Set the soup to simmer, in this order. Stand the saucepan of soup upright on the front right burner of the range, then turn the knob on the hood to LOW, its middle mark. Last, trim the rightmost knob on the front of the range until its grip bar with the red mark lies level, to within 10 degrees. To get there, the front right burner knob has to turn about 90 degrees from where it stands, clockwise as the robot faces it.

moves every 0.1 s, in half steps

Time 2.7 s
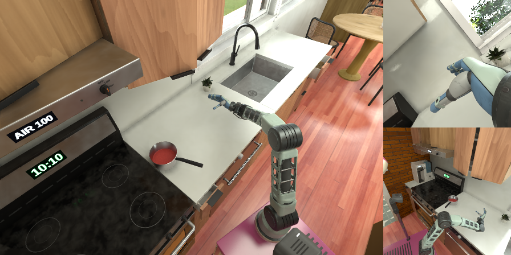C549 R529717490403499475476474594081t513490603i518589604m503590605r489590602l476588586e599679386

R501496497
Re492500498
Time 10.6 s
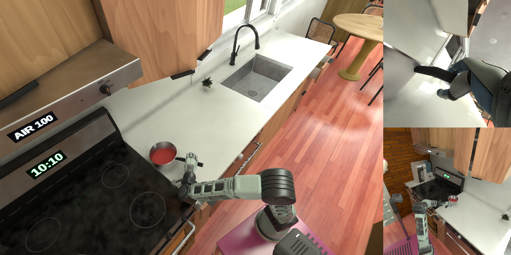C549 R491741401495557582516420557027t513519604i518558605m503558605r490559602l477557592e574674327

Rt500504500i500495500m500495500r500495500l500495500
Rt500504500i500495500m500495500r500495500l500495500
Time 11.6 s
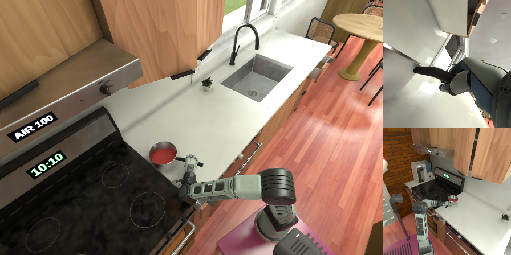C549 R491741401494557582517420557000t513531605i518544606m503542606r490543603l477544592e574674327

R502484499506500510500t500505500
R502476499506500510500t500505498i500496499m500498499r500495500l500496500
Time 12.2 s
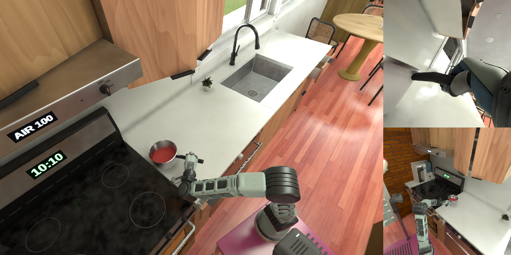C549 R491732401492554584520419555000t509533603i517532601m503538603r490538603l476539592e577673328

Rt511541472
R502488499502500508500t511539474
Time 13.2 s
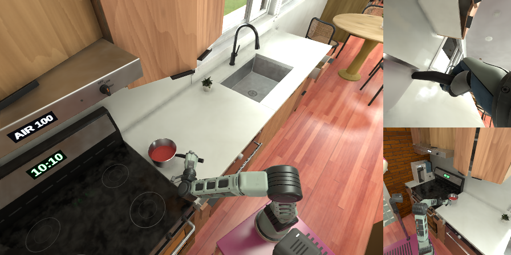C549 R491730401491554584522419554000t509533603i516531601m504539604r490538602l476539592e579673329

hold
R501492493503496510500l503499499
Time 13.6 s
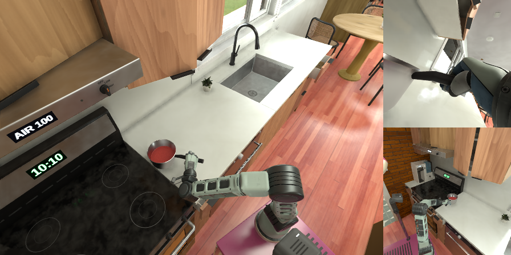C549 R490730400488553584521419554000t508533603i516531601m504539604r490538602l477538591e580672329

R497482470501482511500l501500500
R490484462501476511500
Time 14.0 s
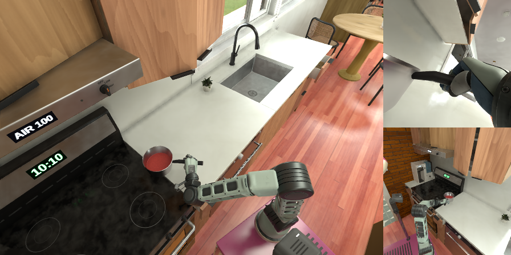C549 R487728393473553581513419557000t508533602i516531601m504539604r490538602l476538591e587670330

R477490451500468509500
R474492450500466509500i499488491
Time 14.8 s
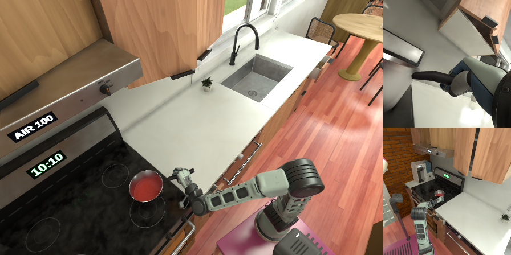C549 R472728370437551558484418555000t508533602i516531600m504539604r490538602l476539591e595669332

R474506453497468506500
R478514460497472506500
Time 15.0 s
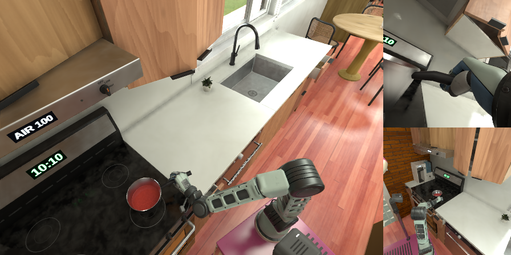C549 R470730366432552552479418553000t508533602i516531600m504539604r490538602l476539591e595669332

R485520469497480506500
R492524482495488507500
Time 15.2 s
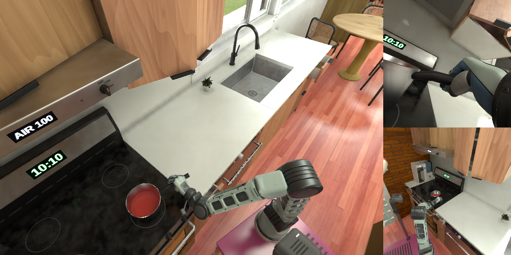C549 R467733362428551546474418551000t508533602i516531600m504539604r490538602l476539591e594669332

R499522494
R504518500
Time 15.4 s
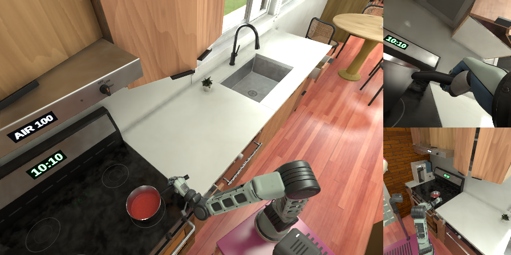C549 R467736362427551545474418550000t508533602i516531600m504539604r490538602l476539591e591669331

R504512500493502504500
R503506498495502498500
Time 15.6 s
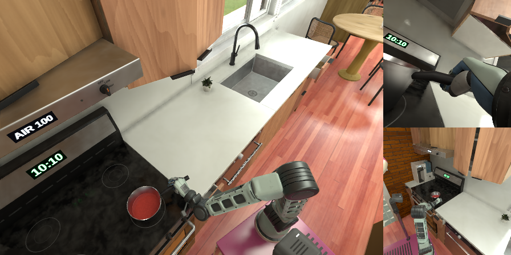C549 R467738362427552545473418551000t508533602i516530600m504539604r490538602l476539591e590670330

R503502498499500494500
R503500498501500493500
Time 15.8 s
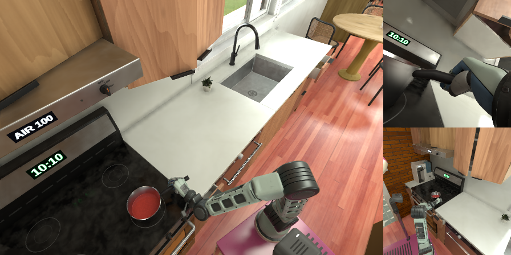C549 R467739362430554546470419550000t509535602i517532600m504540604r490538602l476539591e590669331

R501502497501500493500t510537475i499487491
R501500497500500496500t509535476
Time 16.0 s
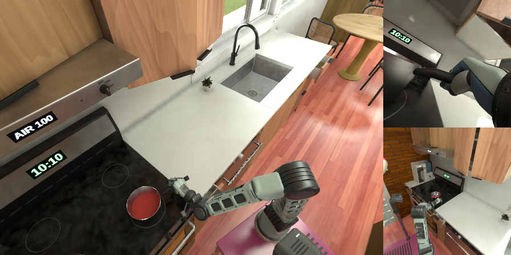C549 R467739362431556546468419549000t509536602i517532601m504540605r490538602l476539591e591669331

Rt509534477i499485490
hold
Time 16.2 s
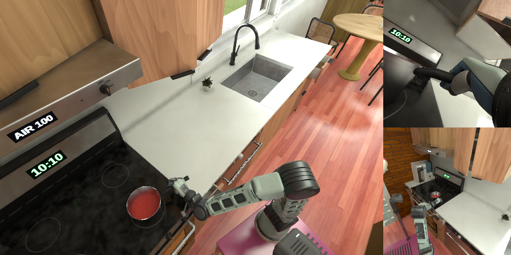C549 R467739362432556547467419549000t509537602i517533601m504541605r490538602l476539591e591669331

Ri498484489
R502502499503500494500t507527485i499488492m501491495
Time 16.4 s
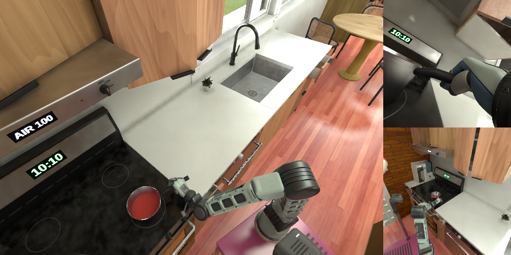C549 R467739362432557547467420549000t509537602i517533601m504540605r490538602l476538591e591669331

R502504499505500493500t502510496i500496497m500497498l501500500
R502504499503500494500t500499500i500501500m501501500r500501500l500501500
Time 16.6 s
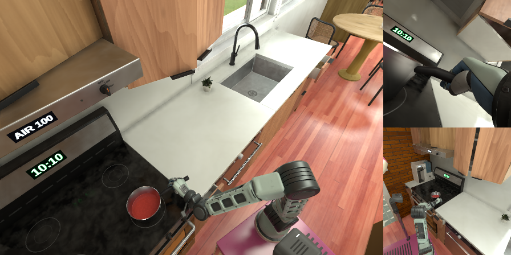C549 R467740362434558548464420548000t508536602i516533601m502541605r490538602l477539591e591669331

R503502498t501497500i500502500m502502500r500503500l499502500
R503498496t501497500i500503500m501502500r500504500l500503500
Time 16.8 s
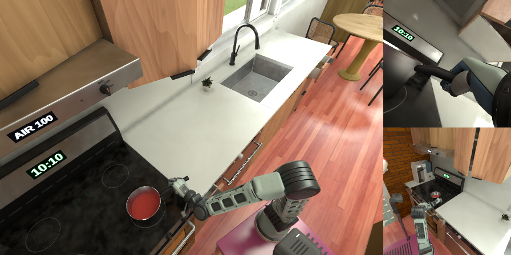C549 R467740362435558548463420547000t508534602i517534601m504543605r490540602l476540591e591669331

R504498495t501497500i500504501m500504500r500505500l499504500
R505496497t503487502i501515503m500514500r500517500l501521500
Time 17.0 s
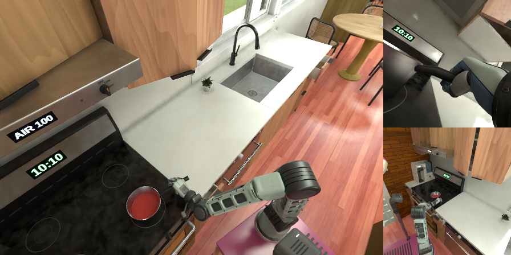C549 R468740361435559548463420547000t507532602i517536601m504545605r490543602l476543591e591669331

R507494496t504478502i501525504m500518500r499525500l500525501
R507494496t504476502i501527503m500520500r500527500l500525501
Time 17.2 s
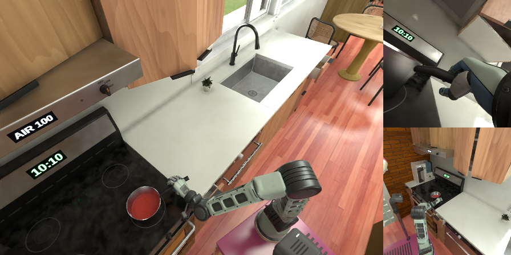C549 R468739361435558548463420547024t510518604i517553604m504558605r489560603l476562592e592669331

R510492492t502484501i500523502m500517500l501514500
R513488490i500514500l502506499
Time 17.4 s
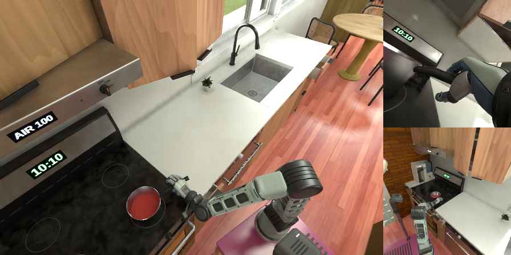C549 R469739360435558548463420547047t512508605i517567606m503569605r489571603l476571592e593669331

R518480488i500508500l501504499
R524472482t501499500
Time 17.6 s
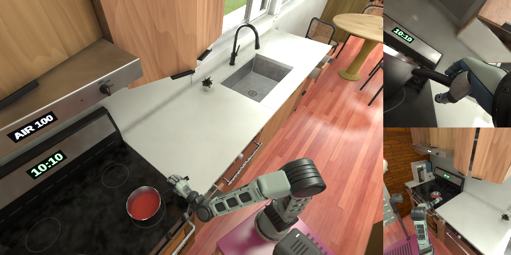C549 R471736359435558548463420547052t512507605i517571605m503572605r489573602l477573592e596668332

R535456472501498502500l500502500
R539438462l500501500
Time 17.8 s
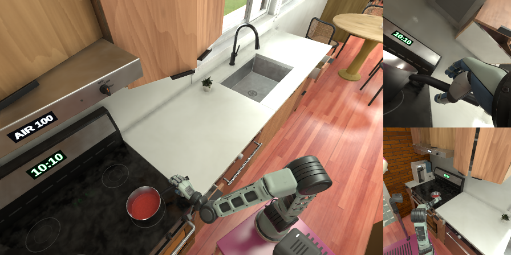C549 R474733357434558548464420547053t512506605i518572605m503572605r489573602l476574592e601668334

R522418461505496504500
R496404463506492506500
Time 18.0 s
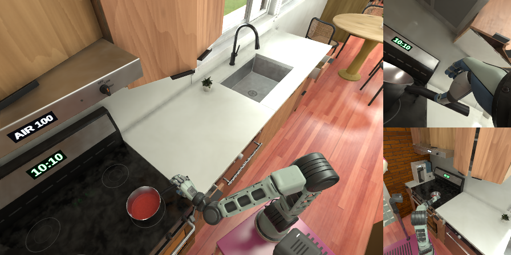C549 R476722351432556548464418545053t512506605i518572605m503572605r489573602l477574592e608667337

R474396469508490510500
R463396475509490511500
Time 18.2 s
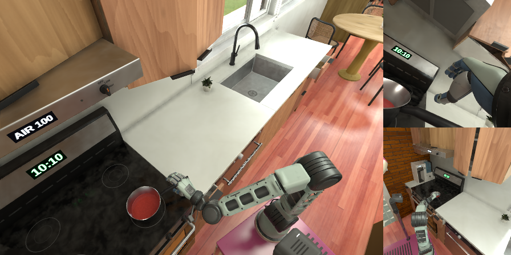C549 R474713349429553547465416542053t513506605i518572605m503572605r489573602l477574592e610667338

R456400479510490510500
R452400483510490510500
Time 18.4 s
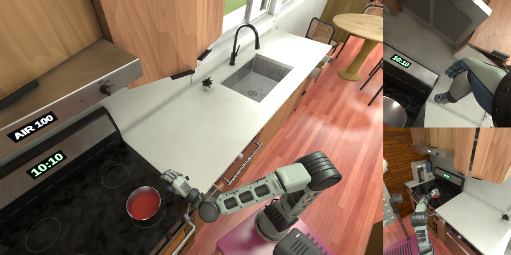C549 R468699346425548546467413537053t513506605i518572605m503572605r489573602l477574592e610667338

R452400488511490512500
R456400488514490513500
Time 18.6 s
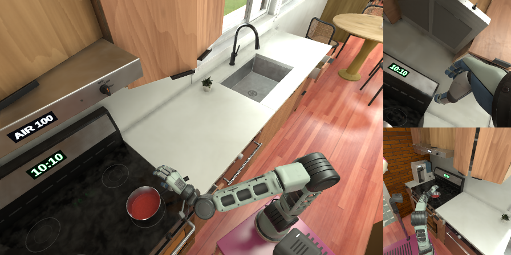C549 R462688345421542545470410532053t513506605i518572605m503572605r489573602l477574592e608667337

R461398487516490512500
R466396489515490510500
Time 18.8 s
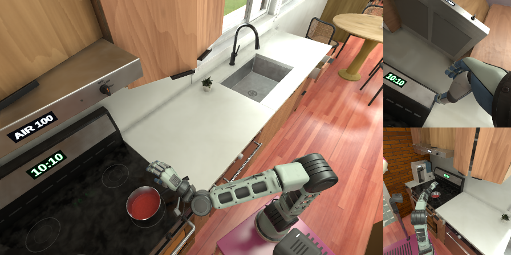C549 R458677344418537544472407525053t513506605i518572605m503572605r489573602l477574592e607667337

R472394491516492512500
R475394491516494512500
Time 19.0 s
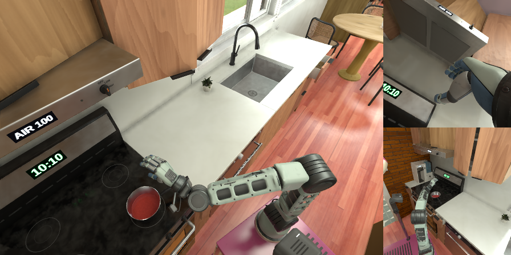C549 R455666343416531544475405519053t513506605i518572605m503572605r489573602l477574592e605667336

R477392492516494512500
R483390494518494513500
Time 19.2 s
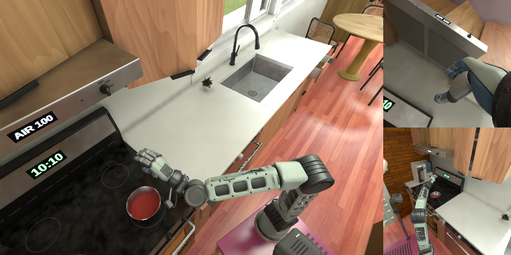C549 R452654343414525544479403513053t513506605i518572605m503572605r489573602l477574592e603667335

R488390495520496512500
R491390496520496512500
